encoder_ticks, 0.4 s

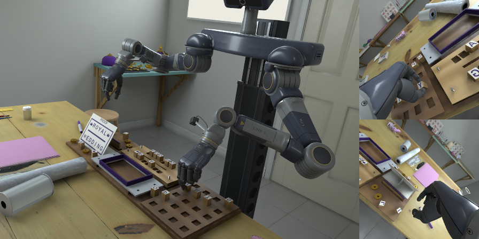R joints 94 79 -74 114 81 -72 8, 415 -360 184, 0 0 -100, 98 18 0, 13, tips 15 27 124, 15 67 126, 7 43 74, -10 40 66, -22 39 60. L joints 62 49 -94 117 22 -81 50, 451 170 43, 0 0 -100, -100 0 0, 7, tips 15 -30 124, 15 -62 126, 6 -43 74, -9 -40 66, -21 -39 59. Torso joints 488. Base. Camera 1062 742 530, -66 -69 -32, -74 66 10
3115,2942,1204,3347,2965,1225,2138,13,15,27,124,15,67,126,7,43,74,-10,40,66,-22,39,60,2753,2605,979,3383,2303,1127,2620,7,15,-30,124,15,-62,126,6,-43,74,-9,-40,66,-21,-39,59,488,0,0,2048

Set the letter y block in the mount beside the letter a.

3115,2942,1204,3347,2965,1225,2137,12,15,28,124,15,67,126,7,43,74,-10,40,66,-21,39,60,2746,2610,993,3390,2312,1114,2620,0,16,-36,123,17,-55,124,6,-43,71,-9,-40,63,-20,-39,56,488,0,0,2048
